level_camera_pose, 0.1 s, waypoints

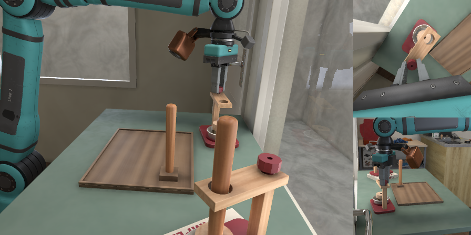R 126 159 709, 0 100 0, -62 0 -78, 25. Camera 299, 1 34 94, 100 -4 0
R532540427500600500438500422025

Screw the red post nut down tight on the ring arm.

R532540427500600500401500516019
